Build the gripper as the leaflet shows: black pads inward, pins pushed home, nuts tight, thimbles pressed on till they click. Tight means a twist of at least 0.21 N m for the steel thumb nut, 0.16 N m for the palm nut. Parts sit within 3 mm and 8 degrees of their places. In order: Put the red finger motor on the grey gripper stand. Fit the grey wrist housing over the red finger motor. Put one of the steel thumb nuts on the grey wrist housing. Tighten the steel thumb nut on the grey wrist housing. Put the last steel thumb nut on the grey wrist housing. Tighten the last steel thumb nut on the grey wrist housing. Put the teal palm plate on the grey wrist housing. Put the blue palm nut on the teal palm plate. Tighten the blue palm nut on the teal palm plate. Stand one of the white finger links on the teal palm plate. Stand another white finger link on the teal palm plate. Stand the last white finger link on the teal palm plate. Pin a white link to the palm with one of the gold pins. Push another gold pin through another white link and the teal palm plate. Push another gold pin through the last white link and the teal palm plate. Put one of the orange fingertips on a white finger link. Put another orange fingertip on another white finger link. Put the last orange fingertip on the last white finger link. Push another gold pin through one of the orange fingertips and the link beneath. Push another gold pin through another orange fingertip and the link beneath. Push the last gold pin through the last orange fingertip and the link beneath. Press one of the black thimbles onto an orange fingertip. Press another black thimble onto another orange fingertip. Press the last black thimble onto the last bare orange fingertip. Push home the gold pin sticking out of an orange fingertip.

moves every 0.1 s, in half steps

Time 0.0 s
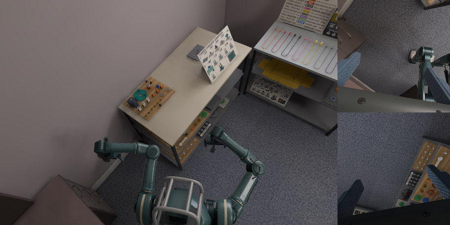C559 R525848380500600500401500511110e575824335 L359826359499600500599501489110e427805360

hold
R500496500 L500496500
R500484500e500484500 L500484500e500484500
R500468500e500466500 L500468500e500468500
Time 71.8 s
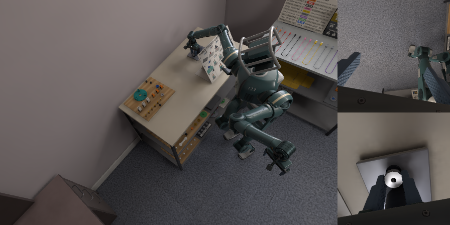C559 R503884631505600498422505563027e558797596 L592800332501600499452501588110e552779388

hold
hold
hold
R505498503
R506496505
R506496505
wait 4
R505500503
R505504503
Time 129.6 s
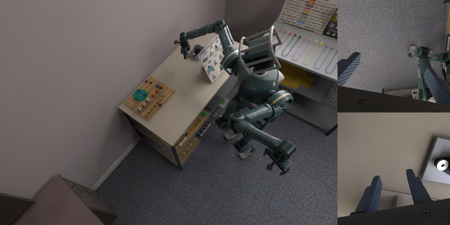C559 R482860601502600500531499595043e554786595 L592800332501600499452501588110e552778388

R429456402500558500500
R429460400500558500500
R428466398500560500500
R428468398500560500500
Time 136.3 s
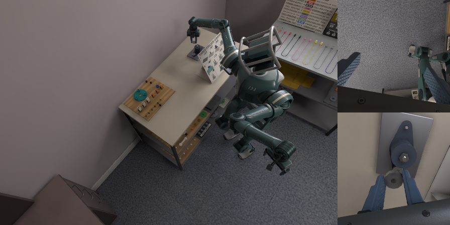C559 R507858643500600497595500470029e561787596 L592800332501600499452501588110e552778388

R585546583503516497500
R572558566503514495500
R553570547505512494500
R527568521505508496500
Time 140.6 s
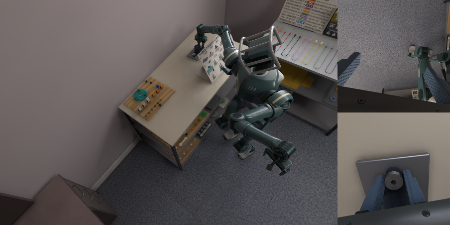C559 R522885653500600501589500454033e562800597 L592800332501600499452501588110e552779388

R500500500502388499500
R498500501500388500500e506514498
R498500501500404500493
R500500500500480500500
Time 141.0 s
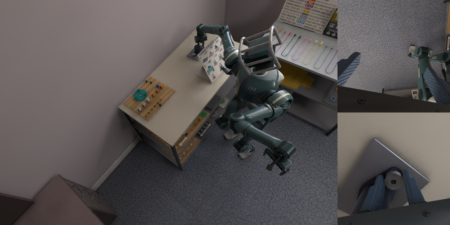C559 R521885653500600500598500520032e563803597 L592800332501600499452501588110e552779388

R502500501500562500500
R502500499500604500496
R502500499499612498500e496492499
R502500499498612499500
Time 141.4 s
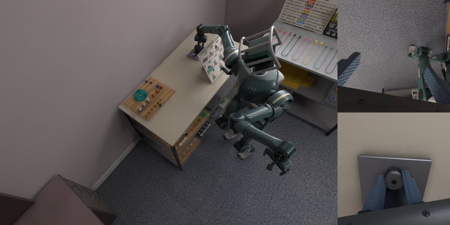C559 R521885653500600501588500452029e562801597 L592800332501600499452501588110e552778388

R500500500498610501500
R500500500500610500500
R500502500499612498500e491494498
R500502500498612499500
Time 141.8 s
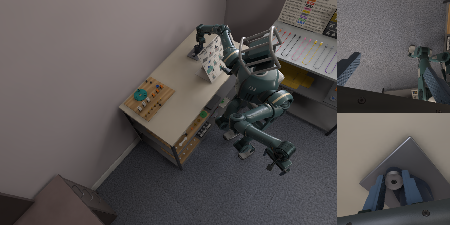C559 R522885653500600500525500403029e561799597 L592800332501600499452501588110e552778388

R499502502498596501514
R499502502500520500505
R499500502502444499500
R498500499500428500500
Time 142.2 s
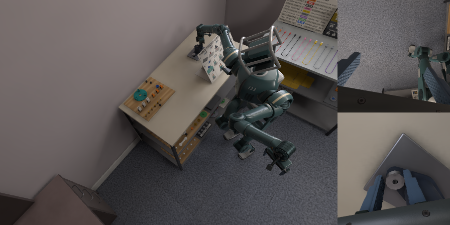C559 R521885653500600501524501403034e560798597 L592800332501600499452501588110e552779388

R500500500500446500500e506510500
R500500500500460500500
R500500500500462500500
R502498499500464500500
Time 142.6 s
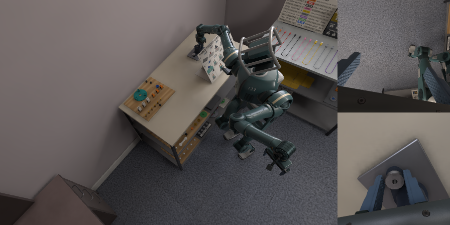C559 R521885653500600500553500415034e560800597 L592800332501600499452501588110e552779388

R502500499501460502500
R500500500501434502500
R500500500500406500500
R500500500502392499500
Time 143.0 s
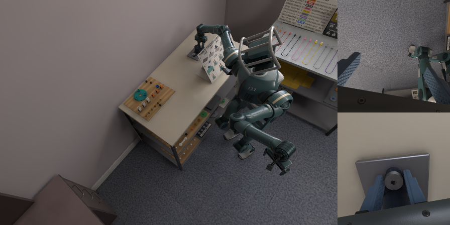C559 R522885653500600500589500454034e561801597 L592800332501600499452501588110e552779388

R498500501502388501500e509514502
R498500501500388500500
R500500500500404500492
R500500500500480500500
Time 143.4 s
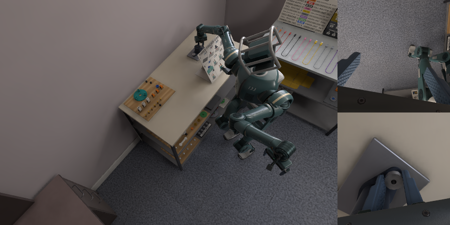C559 R521885653500600500597500523028e562803597 L592800332501600499452501588110e552779388

R502500501500562500500
R502500501500604500500
R502500501500612500500e500492500
R501500502499612498500
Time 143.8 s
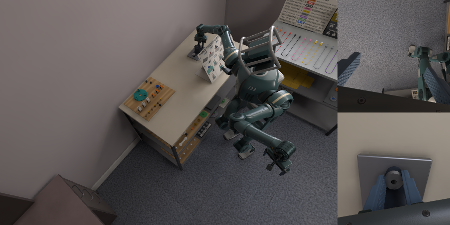C559 R521885653500600500588500452028e562801597 L592800332501600499452501588110e552778388

R501500502499612498500
R501500502500612500500
R501500502500612500500e498492499
R501500502500612500500
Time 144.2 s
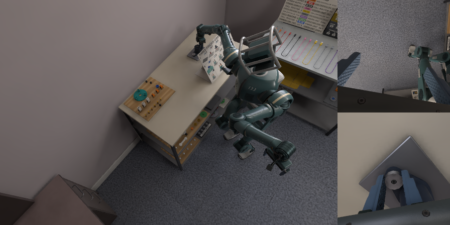C559 R522885653500600500525500403028e561799597 L592800332501600499452501588110e552778388

R501500502500596500506
R501500502500526500500
R499500502500450500500
R499500502500408500500e506514498
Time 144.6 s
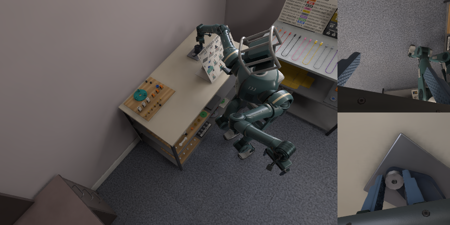C559 R522885653500600500513500401031e560798597 L592800332501600499452501588110e552778388

R501500502500400500500
R500500500502400501500
R500500500502402501500
R500500500500402500500
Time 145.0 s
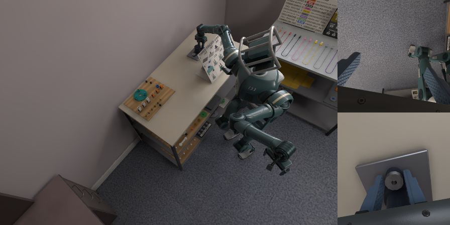C559 R522885653500600501582500442034e562800597 L592800332501600499452501588110e552779388

R498500501500402500500
R498500501502402499500e510514499
R500500500502408499500
R500500500500442500500
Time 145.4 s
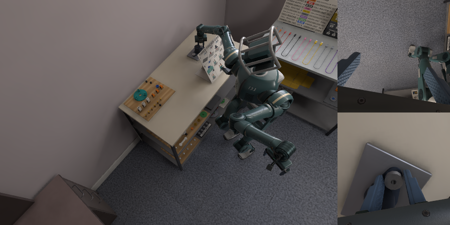C559 R521885653500600501600500506034e563803597 L592800332501600499452501588110e552779388

hold
R500500500500496500500
hold
hold
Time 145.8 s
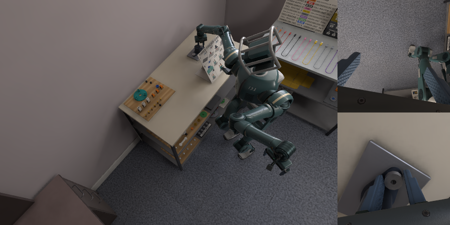C559 R521885653500600500599500510034e563803597 L592800332501600499452501588110e552779388

R500498500500542500492
R500498500500582500500
R500498500500598500500
R502500499498598501500
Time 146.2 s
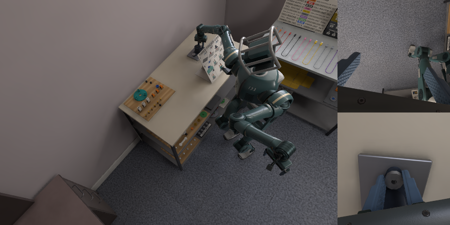C559 R521885653500600501590500456029e562801597 L592800332501600499452501588110e552779388

R500500500498598501500
R500500500500598500496
R500500500499598498500e495492497
R500500500499600498500
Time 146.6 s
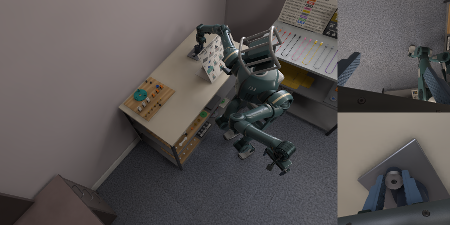C559 R522885653500600500538500408029e561799597 L592800332501600499452501588110e552779388

R498500501500600500500
R499500502500590500515
R499500502500542500505
R501500502500492500500e505508503
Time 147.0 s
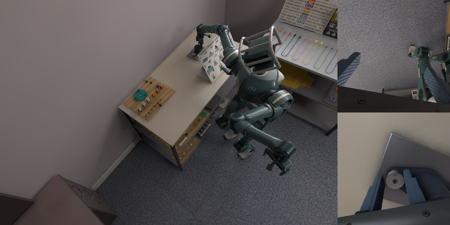C559 R522884653500600501493501400033e559798596 L592800332501600499452501588110e552779388

R500500500500468500500
R500500500500464500500
R498500501500462500500
R500500500500458500500
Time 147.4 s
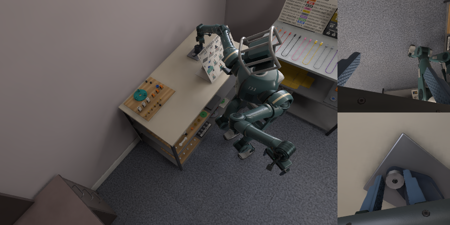C559 R521885653500600500517500401033e560799597 L592800332501600499452501588110e552779388

R500500500500434500500
R500500500501406502500
R500500500501392502500
R502500499502388499500e509510502
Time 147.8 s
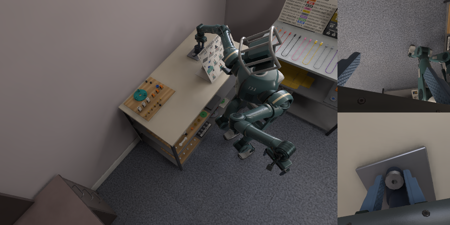C559 R522885653500600500578500437033e561800597 L592800332501600499452501588110e552779388

R500500500502388499500
R498500501500390500500
R500498500500390500500
R500498500501404502492
